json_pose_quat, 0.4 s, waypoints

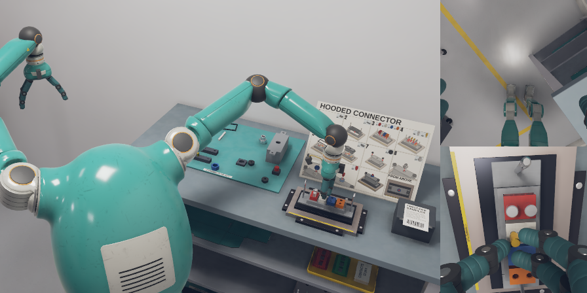R -139 -677 89, 2 -5 -100, 63 -77 5, 4, tips 0 -12 145, 12 13 146, -12 5 144. L 552 98 273, 0 0 -100, 0 -100 0, 126, tips 0 75 145, 12 -74 147, -12 -74 147. Base. Camera -999 208 1031, 73 -40 -55, -46 -89 4
{"right": {"position": [-0.139, -0.677, 0.089], "rotation": [0.026, 0.942, 0.335, -0.001], "gripper": 0.004, "thumb": [0.000, -0.012, 0.145], "index": [0.012, 0.013, 0.146], "middle": [-0.012, 0.005, 0.144]}, "left": {"position": [0.552, 0.098, 0.273], "rotation": [0.000, 1.000, -0.001, 0.001], "gripper": 0.126, "thumb": [0.000, 0.075, 0.145], "index": [0.012, -0.074, 0.147], "middle": [-0.012, -0.074, 0.147]}, "base": [0.000, 0.000, 0.000]}

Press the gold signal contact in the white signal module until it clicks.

{"right": {"position": [-0.129, -0.685, 0.109], "rotation": [-0.002, 0.943, 0.334, 0.002], "gripper": 0.019, "thumb": [0.000, -0.019, 0.145], "index": [0.012, 0.018, 0.147], "middle": [-0.012, 0.016, 0.146]}}
